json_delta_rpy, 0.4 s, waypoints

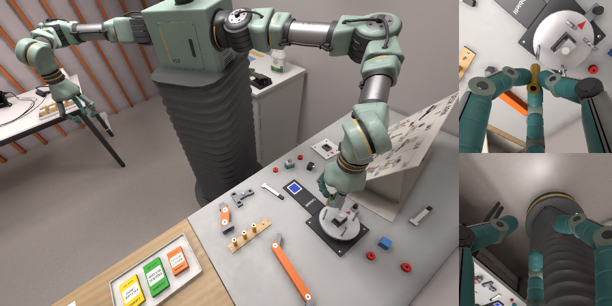R 397 -334 314, 0 0 -100, -100 0 0, 44, tips 0 -30 146, 26 15 146, -26 15 146. L 338 594 180, 0 -6 -100, -64 76 -4, 8, tips 0 11 146, 12 -6 146, -9 -6 146. Base. Camera 708 543 725, -56 -40 -72, -45 88 -14

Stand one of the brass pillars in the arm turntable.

{"right": {"position": {"x": 0.0, "y": 0.2, "z": 0.0}, "rotation": {"roll": 0.1, "pitch": 0.0, "yaw": 0.0}, "thumb": {"thumb_x": 0.0, "thumb_y": -0.7, "thumb_z": -0.4}, "index": {"index_x": 0.2, "index_y": 0.3, "index_z": 0.1}, "middle": {"middle_x": -0.2, "middle_y": 0.2, "middle_z": 0.1}}, "left": {"position": {"x": 0.3, "y": 0.8, "z": -23.7}, "rotation": {"roll": 0.0, "pitch": 0.0, "yaw": 0.5}, "grip": 0.00, "thumb": {"thumb_x": 0.0, "thumb_y": -8.2, "thumb_z": -4.1}, "index": {"index_x": -12.9, "index_y": 6.8, "index_z": -7.0}, "middle": {"middle_x": 11.8, "middle_y": 5.2, "middle_z": -6.9}}, "base": {"forward": -0.1, "left": -0.2, "turn_left": 0.0}}
